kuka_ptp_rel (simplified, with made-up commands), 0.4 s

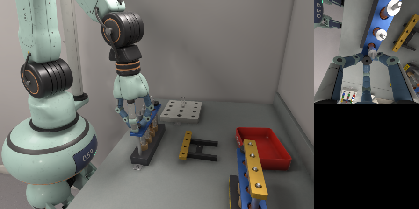R joints 15 -2 130 3 43 -4, 307 -81 130, 0 0 -100, 98 -22 0, 20, tips 0 -17 146, 16 9 146, -16 9 146. Torso joints 255. Base. Camera 511 -525 406, -27 87 -41, 96 26 -7

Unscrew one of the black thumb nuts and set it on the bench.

PTP_REL {A1 0.20, A2 -1.74, A3 -1.01, A4 -0.10, A5 2.78, A6 -1.12}
GRIP(5.1)
